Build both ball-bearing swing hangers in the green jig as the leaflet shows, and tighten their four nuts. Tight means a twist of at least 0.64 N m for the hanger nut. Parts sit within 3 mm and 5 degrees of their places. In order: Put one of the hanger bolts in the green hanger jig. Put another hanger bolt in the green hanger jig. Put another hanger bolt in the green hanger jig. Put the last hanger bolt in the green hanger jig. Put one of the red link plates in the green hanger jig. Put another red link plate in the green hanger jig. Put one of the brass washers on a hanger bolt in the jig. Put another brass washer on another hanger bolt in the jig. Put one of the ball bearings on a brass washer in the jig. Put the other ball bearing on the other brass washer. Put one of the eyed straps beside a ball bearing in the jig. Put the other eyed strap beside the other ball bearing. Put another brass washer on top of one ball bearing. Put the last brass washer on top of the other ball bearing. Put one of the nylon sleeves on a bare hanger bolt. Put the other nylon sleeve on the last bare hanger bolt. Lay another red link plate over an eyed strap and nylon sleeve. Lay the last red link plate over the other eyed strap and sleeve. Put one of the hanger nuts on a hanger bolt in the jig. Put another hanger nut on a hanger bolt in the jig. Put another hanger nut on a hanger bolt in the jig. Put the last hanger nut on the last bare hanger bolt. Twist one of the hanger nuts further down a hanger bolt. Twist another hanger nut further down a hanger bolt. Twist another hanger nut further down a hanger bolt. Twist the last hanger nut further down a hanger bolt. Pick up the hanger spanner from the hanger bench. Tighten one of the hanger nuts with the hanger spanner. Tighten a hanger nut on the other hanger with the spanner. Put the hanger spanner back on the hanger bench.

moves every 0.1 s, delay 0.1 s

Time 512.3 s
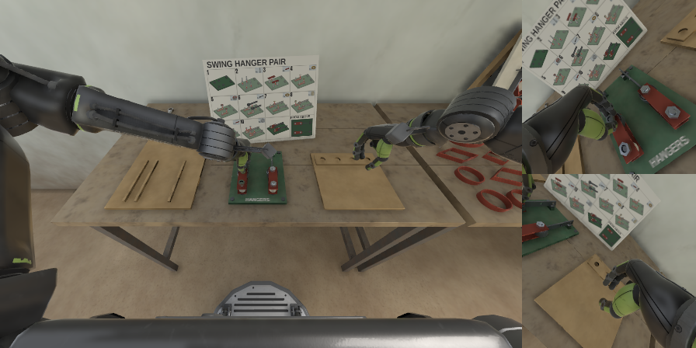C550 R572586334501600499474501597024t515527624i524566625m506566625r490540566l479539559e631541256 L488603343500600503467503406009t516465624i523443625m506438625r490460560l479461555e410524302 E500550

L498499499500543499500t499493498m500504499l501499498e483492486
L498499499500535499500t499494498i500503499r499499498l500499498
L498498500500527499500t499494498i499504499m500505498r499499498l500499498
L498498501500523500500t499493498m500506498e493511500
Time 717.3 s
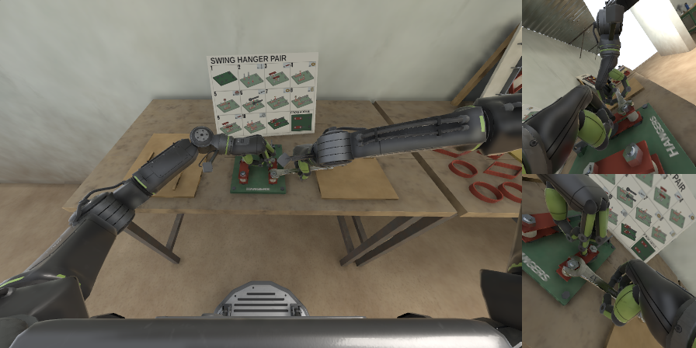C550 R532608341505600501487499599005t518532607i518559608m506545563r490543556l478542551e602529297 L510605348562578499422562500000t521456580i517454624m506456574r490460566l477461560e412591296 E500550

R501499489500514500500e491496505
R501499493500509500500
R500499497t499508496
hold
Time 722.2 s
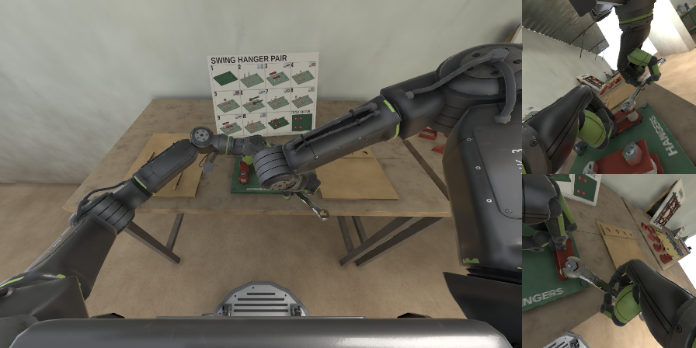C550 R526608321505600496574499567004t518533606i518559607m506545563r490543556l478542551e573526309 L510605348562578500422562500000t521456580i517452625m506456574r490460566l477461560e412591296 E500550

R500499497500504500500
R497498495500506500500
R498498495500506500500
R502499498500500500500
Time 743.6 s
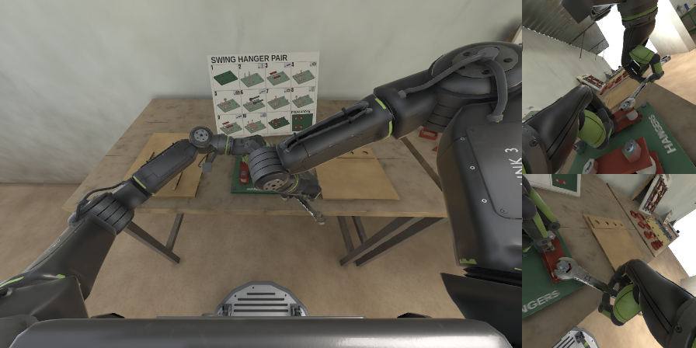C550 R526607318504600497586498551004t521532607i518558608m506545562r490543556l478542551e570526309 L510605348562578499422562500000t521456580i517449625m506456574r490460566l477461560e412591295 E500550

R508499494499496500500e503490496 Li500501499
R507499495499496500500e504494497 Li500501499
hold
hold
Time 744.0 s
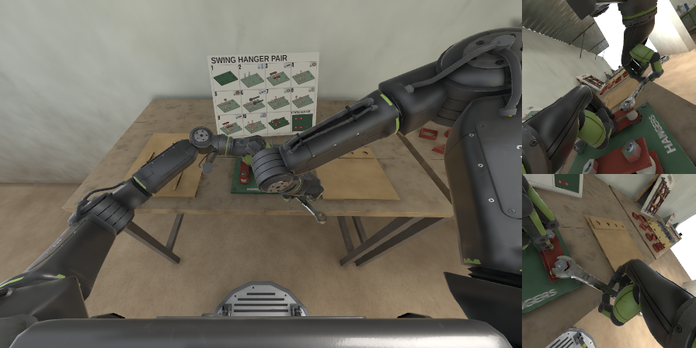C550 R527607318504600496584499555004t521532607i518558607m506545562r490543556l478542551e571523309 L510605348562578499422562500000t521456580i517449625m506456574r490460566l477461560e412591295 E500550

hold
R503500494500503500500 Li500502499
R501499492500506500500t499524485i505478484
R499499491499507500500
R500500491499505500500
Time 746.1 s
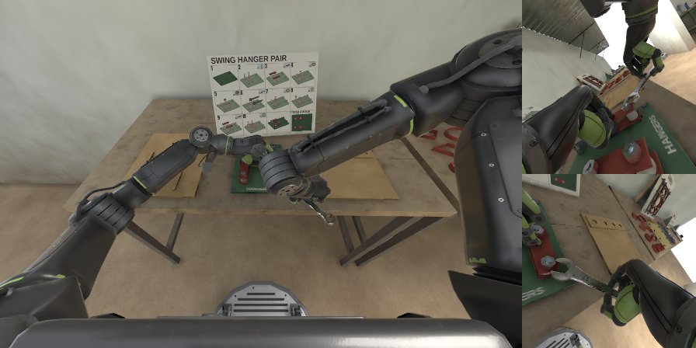C550 R530607315504600496585499553004t517533607i519558608m506545562r490543556l478542551e572524309 L509605348562578500422562500000t521456580i517450625m506456574r490460566l477461560e412591296 E500550

R501499497500502500500
R507499502500495500500 Li500500499
R509499504500492501500
R508499503500493501500
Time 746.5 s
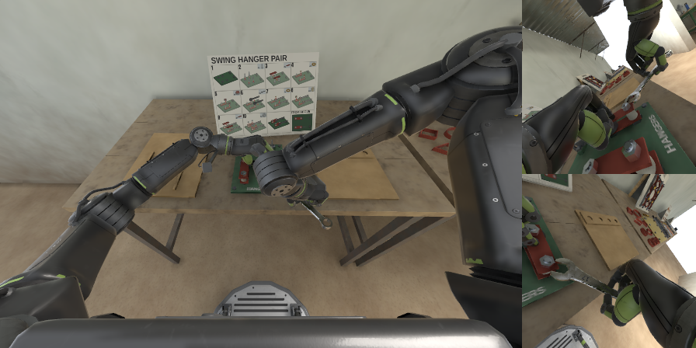C550 R530607315504600496585498553004t517533607i519558608m506545562r490543556l478542551e573522308 L509605348562578500422562500000t521456580i517449625m506456574r490460566l477461560e412591296 E500550

R503499499500499500500
R497499495500506500500
R494500493500509500500
R496500494500507500500
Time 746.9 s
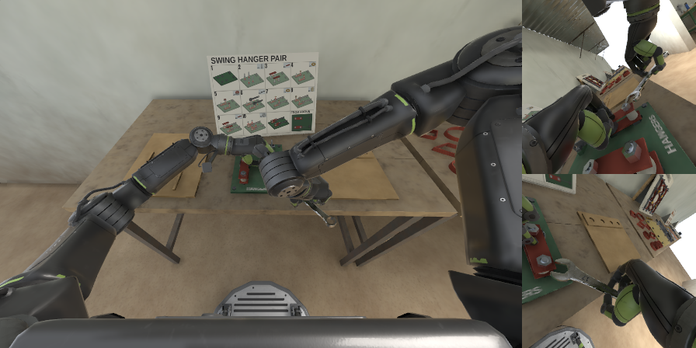C550 R530606314503600496586499551004t517533607i519558608m506545562r490543556l478542551e572523309 L509605348562578500422562500000t521456580i517449625m506456574r490460566l477461560e412591296 E500550

R501499498500501500500
R506498501500496500500
R508499503500494500500
R507499503500495500500
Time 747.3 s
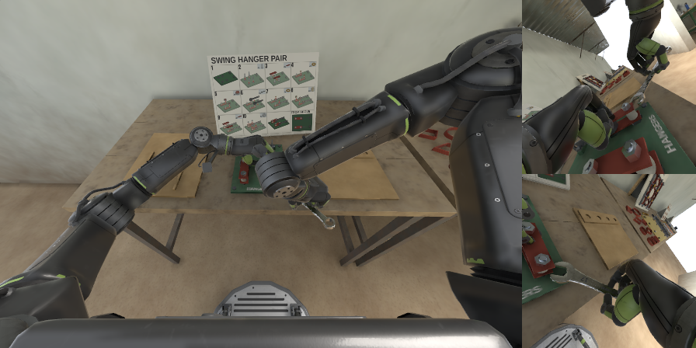C550 R531606313504600496586499551004t517533607i519558608m506545562r490543556l478542551e574523308 L509605348562578500422562500000t521456580i517449625m506456574r490460566l477461560e412591296 E500550

R504499501500497500500t504524484
hold
hold
R503489498
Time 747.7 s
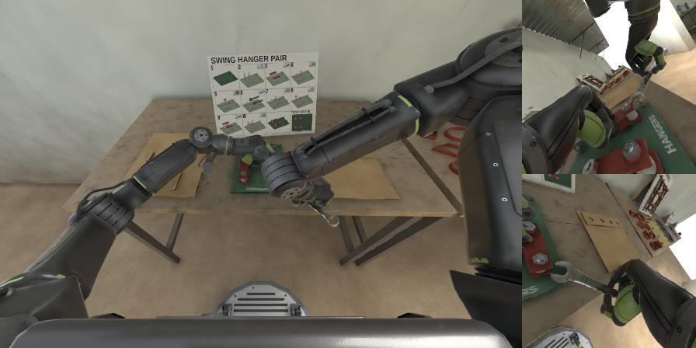C550 R532606314504600496584499555004t518533607i519558608m506545562r490543556l478542551e575522308 L509605348562578500422562500000t521456580i517449625m506456574r490460566l477461560e412591296 E500550

R506479498500499500500
R507471503500496500500
R506469511500490501500
R509478524500481501500
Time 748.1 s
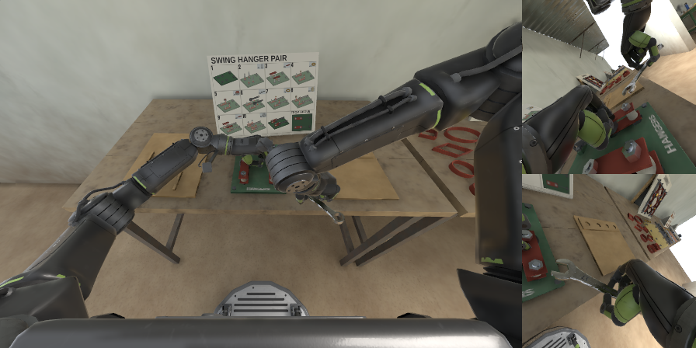C550 R534596316504600497580499561004t518533607i519558608m506545562r490543556l478542551e582516303 L509605348562578500422562500000t521456580i517449625m506456574r490460566l477461560e412591296 E500550

R513489535501473501500e537500483
R516497541501468501500e543506480
R516500542501466502500e544511478
R515501538502469501500
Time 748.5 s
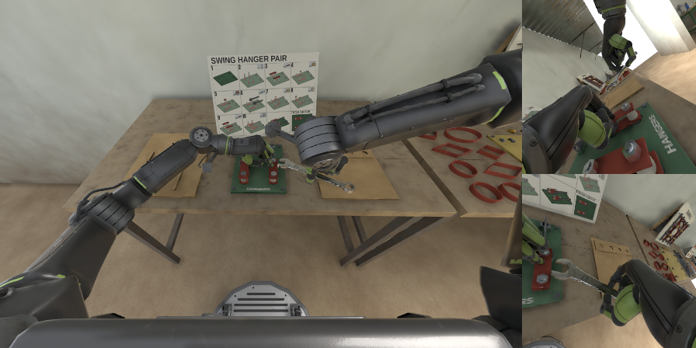C550 R539593330503600498551500586004t518533607i519558608m506545562r490543556l478542551e599518295 L509605348562578500422562500000t521456580i517449625m506456574r490460566l477461560e412591296 E500550

R513502531502474501500
R509508522501481501500
R506513515501488501500
R502519507501494501500 Li499499500
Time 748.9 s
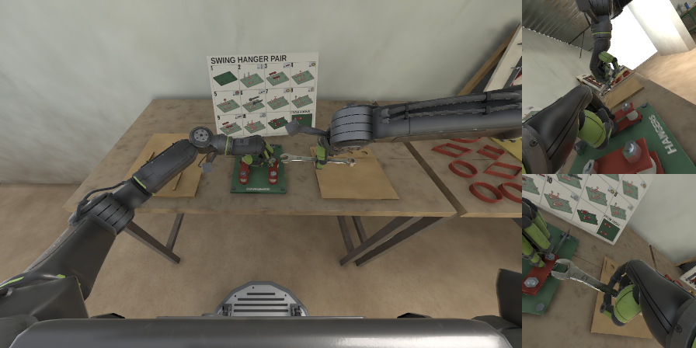C550 R544597343501600500517500599004t518533607i519558608m506545562r490543556l478542551e608525290 L509605348562578500422562500000t521456580i517450625m506456574r490460566l477461560e412591296 E500550

R500523502
R500525499e497510507
R500524499
R500523500
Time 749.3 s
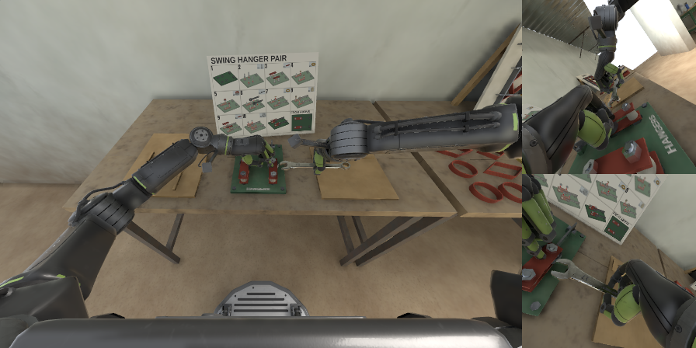C550 R544607343501600501515499599004t518533607i519558608m506545562r490543556l478542551e607530293 L509605348562578500422562500000t521456580i517449625m506456574r490460566l477461560e412591296 E500550

R500521500
R500512500
hold
hold
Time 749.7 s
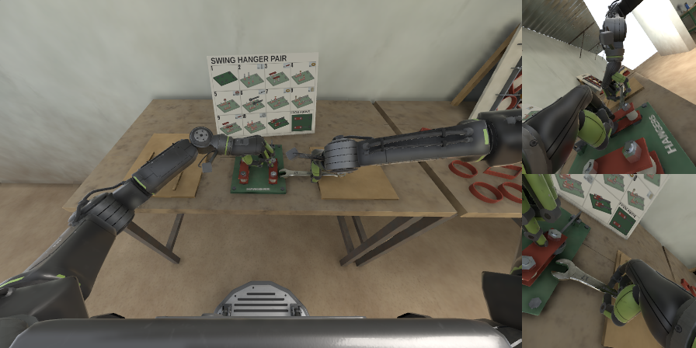C550 R544613343501600501515499599004t518533607i519558608m506545562r490543556l478542551e607533294 L509605348562578500422562500000t521456580i517449625m506456574r490460566l477461560e412591296 E500550

R500499499
hold
R500502500500497500500
R500505501500494500500
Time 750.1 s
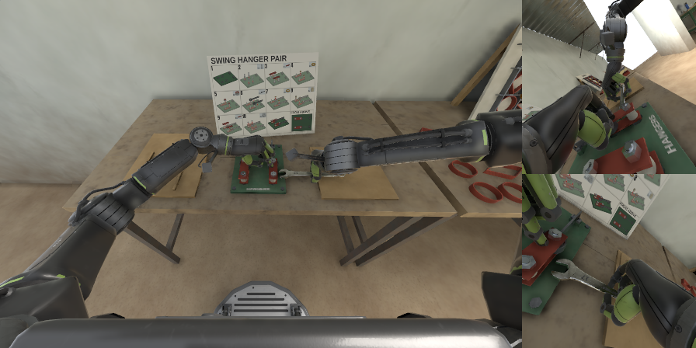C550 R544614343501600501514499599004t518533607i519558608m506545562r490543556l478542551e607534294 L509605348562578500422562500000t521456580i517449625m506456574r490460566l477461560e412591296 E500550

R500508501t502524484i505478485
R500508500500498500500t501519489i503482490
R500504500t500507497i501493497
Rt500499500i500501500
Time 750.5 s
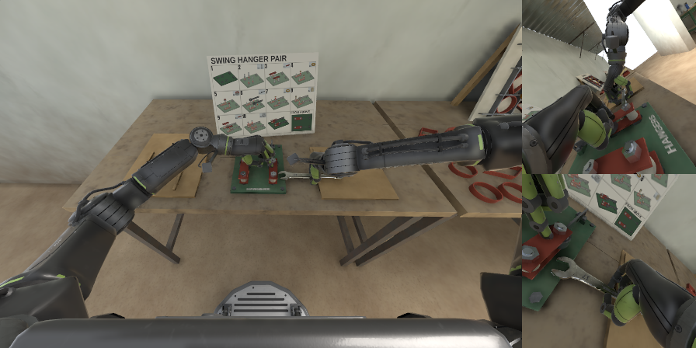C550 R544617344501600501509499600004t518533607i519558608m506545562r490543556l478542551e607536294 L509605348562578500422562500000t521456580i517449625m506456574r490460566l477461560e412591296 E500550

Rt500496501i499502499
Rt501495500i500504499
Rt499491499i499509499m500499505r500498504l500498504
Ri499510499m500499506r500499504l500499503
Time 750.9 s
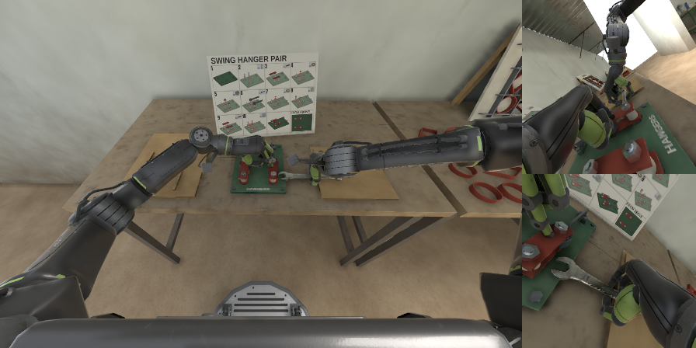C550 R544617344501600501509499600012t518527607i518564608m506545563r490542556l478541551e607536295 L509605348562578500422562500000t521456580i517449625m506456574r490460566l477461560e412591296 E500550

Rt499498499i499505500m500501507r500498507l501498506
Rm500500506
R500492500m500500505r500500504l500500503e498493499
R500485500t500501500m500499504r500500502l500500502
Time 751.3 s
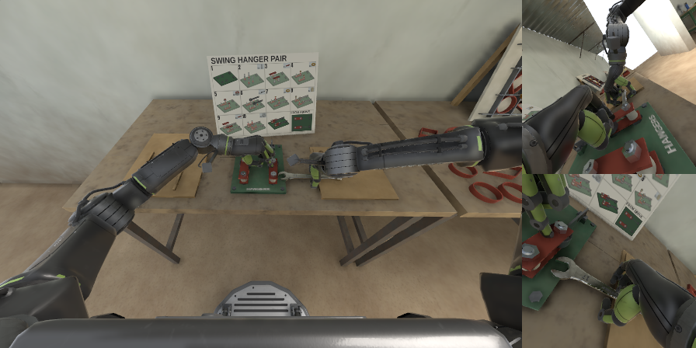C550 R544617344501600501509499600017t517524607i517569608m506544571r490540563l479539557e607534294 L509605348562578500422562500000t521456580i517449625m506456574r490460566l477461560e412591296 E500550

R500482499r500500502l500500502
R501484499
R501490500r500500502
R500497500
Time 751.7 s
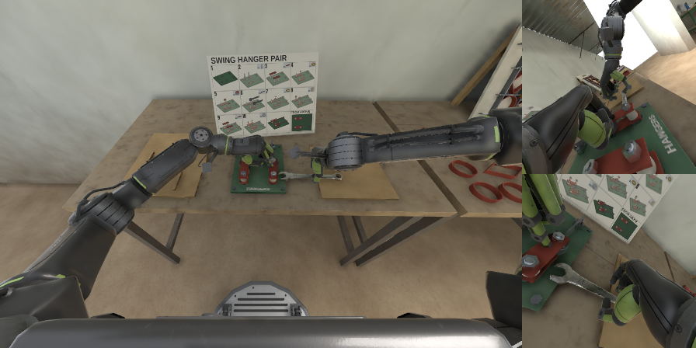C550 R544609344501600501509499600016t517525607i517569608m506544574r490541565l478539559e608531292 L509605348562578500422562500000t521456580i517449625m506456574r490460566l477461560e412591296 E500550

hold
hold
R495507499500496500500
R490513498500493500500
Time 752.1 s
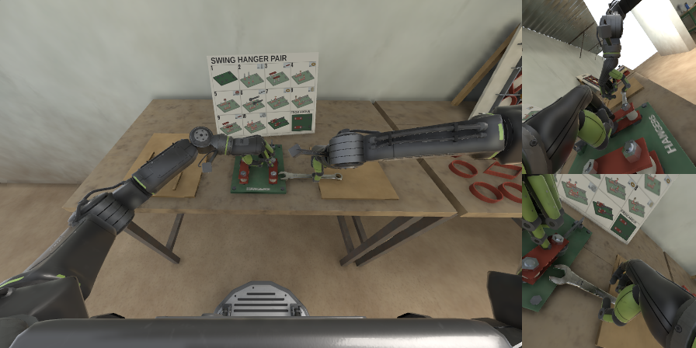C550 R542611343501600501505499600016t517525607i517569608m506544574r490541566l478539559e608532293 L509605348562578500422562500000t521456580i517449625m506456574r490460566l477461560e412591296 E500550

R492514499500494500500
R496511500
R499510499500499500500
R500509500e498504503
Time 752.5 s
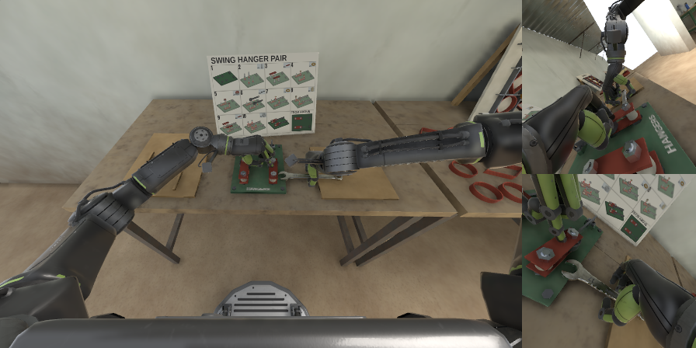C550 R541616343501600501501499600016t517525607i517569608m506544574r490541566l478539559e606535295 L509605348562578500422562500000t521456580i517449625m506456574r490460566l477461560e412591296 E500550

R501506500e500501501
Re500499500
hold
Rt500505500i500495500
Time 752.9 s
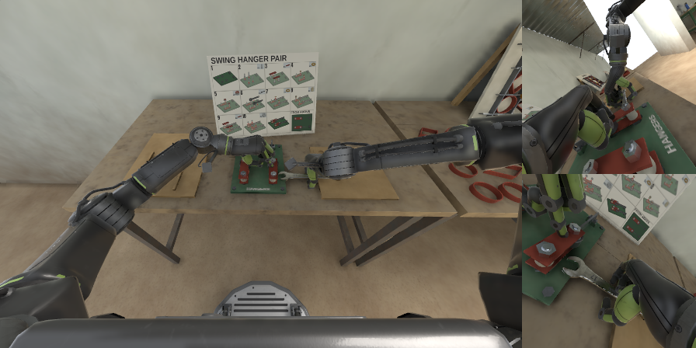C550 R541618343501600501501499600016t517525607i517569608m506544574r490541566l478539559e606535295 L509605348562578500422562500000t521456580i517449625m506456574r490460566l477461560e412591296 E500550

hold
hold
Ri500495500
Rt500501500i500495500
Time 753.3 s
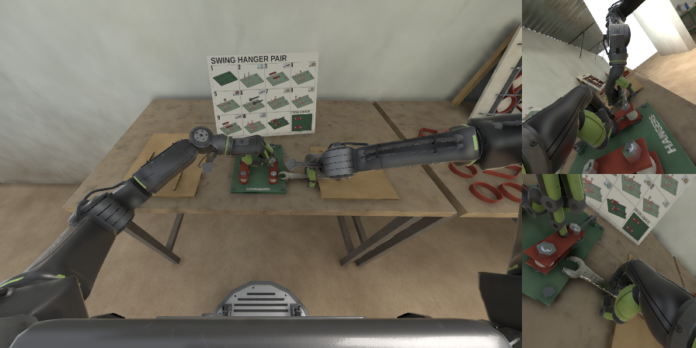C550 R541618343501600501501499600008t517530607i518563608m506544574r490541566l478539559e606535295 L509605348562578500422562500000t521456580i517449625m506456574r490460566l477461560e412591296 E500550

Rt500501500 Li500499500
Rt500503500i500501500
Rt501503498i501496498
Rt502512494i503487493m500500498r500500497l501500498
Rt503519489i505479487m500500497
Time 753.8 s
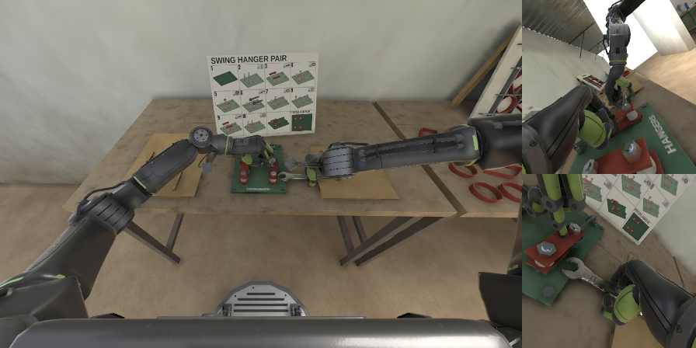C550 R541618343501600501501499600004t518532606i519560607m506544573r490541565l479539558e606535295 L509605348562578500422562500000t521456580i517449625m506456574r490460566l477461560e412591296 E500550

Rt502522487i504479485m500500497r500500497l501501497
Rt503523487i504478486m500500497r500500497
Rm500500497r500500497l500500498
Rt503522487m500500497r500500497l500500498
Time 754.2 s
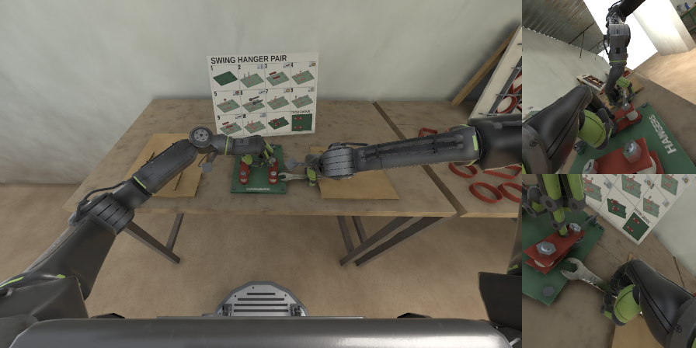C550 R541618343501600501501499600003t518533606i518559607m506544569r490541562l479540556e606535295 L509605348562578500422562500000t521456580i517449625m506456574r490460566l477461560e412591296 E500550

Rm500500497r500500497l500500498
hold
Ri505478485m500500497r500501497l500501498
R500499500t503520488i505479486m500500497l500501498
R500496500t502517490i504482489r500501498l500501498
